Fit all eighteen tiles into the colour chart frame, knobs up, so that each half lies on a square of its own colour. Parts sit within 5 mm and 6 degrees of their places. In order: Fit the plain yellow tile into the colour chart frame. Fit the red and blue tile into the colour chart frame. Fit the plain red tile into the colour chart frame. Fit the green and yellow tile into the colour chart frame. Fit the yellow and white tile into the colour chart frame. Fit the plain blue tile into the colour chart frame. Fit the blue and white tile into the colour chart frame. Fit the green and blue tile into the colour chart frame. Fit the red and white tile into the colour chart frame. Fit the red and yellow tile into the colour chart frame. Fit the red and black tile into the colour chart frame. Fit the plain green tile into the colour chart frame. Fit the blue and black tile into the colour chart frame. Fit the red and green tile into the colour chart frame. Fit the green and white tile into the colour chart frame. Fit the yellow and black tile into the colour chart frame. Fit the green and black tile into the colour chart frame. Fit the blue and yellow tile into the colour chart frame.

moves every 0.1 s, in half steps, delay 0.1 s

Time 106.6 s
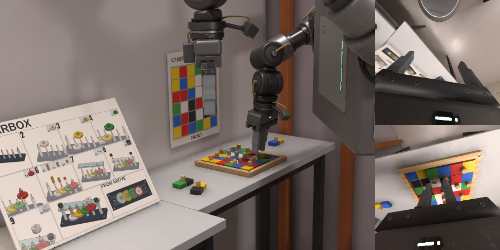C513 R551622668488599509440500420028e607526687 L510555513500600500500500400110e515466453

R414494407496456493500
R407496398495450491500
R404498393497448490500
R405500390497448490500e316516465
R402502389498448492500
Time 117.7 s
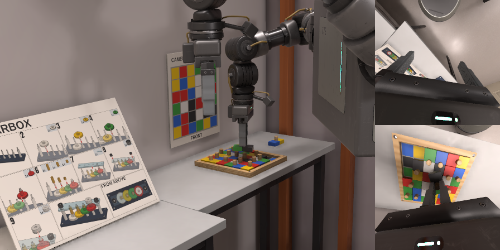C513 R543618673500600499467499406012e598530688 L510555513500600500500500400110e516467453

R563504559502548499500
R541508539500532500500
R520522521500516500500
R509534509
R501530502
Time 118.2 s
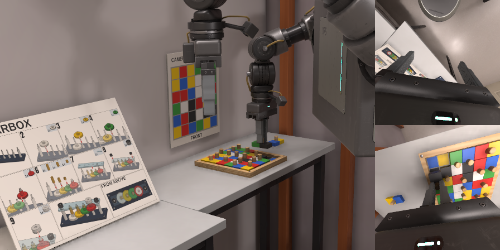C513 R557621686500600499436500423012e611524686 L510555513500600500500500400110e516467453

R499516498
hold
hold
hold
hold
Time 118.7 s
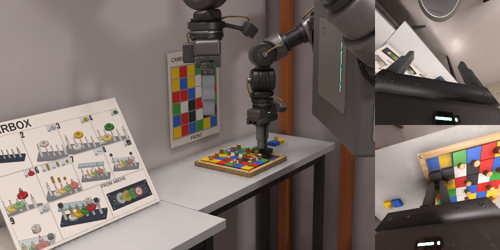C513 R557625686500600500436500423012e610525686 L510555513500600500500500400110e516467453

hold
R500502500500502500500
R500504500
R500512500
R498520501
R496522502
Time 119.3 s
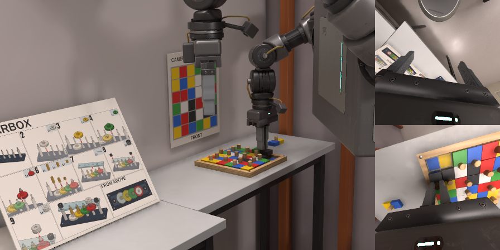C513 R557626686500600500436500424012e609525686 L510555513500600500500500400110e516467453

R496516502500500500510
R500506500500500500508
hold
hold
R500496500
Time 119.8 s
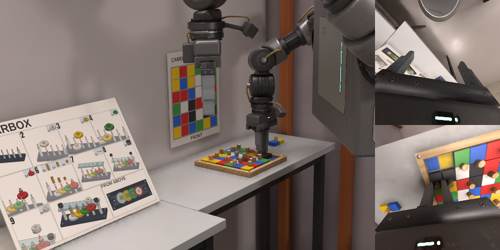C513 R557629686500600499436500423020e607525687 L510555513500600500500500400110e516467453

R500480500
R501464502501500502508
R507462512
R512474527
R524486553e520498494
